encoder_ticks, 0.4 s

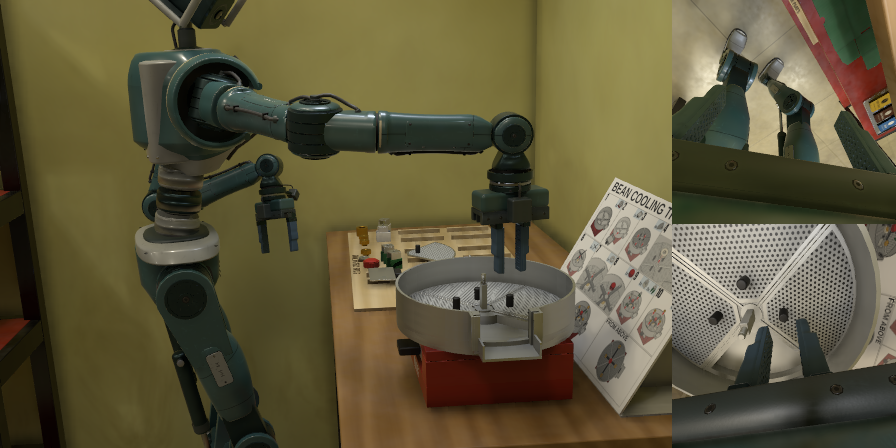R joints 72 71 -73 53 -95 87 -104, 439 -636 185, 0 -1 -100, 100 -8 0, 26. L joints -22 14 -12 135 22 -105 50, 227 156 37, 0 -24 -97, 44 -87 22, 110. Torso joints 485. Base. Camera -139 -1669 549, 27 93 -24, 96 -28 -5
2868,2861,1222,2652,962,3037,861,26,1796,2209,1909,3587,2299,854,2616,110,485,0,0,2048

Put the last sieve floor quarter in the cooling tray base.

2911,2878,1188,2899,969,3073,1093,26,1797,2208,1909,3587,2299,853,2616,110,485,0,0,2048
